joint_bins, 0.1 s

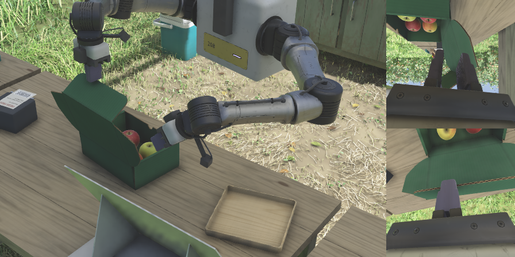R joints 107 -4 -90 42 103 -102 45, 635 29 1100, -1 0 -100, -3 100 0, 0. L joints 92 55 -87 81 128 -67 -69, 616 294 1009, 18 -70 -69, 98 10 15, 24. Torso joints 231. Base. Camera 1420 1267 1846, -58 -62 -54, -74 68 1

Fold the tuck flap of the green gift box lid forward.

127 126 128 124 127 128 125 1 128 128 128 128 128 128 128 66 128 128 128 128
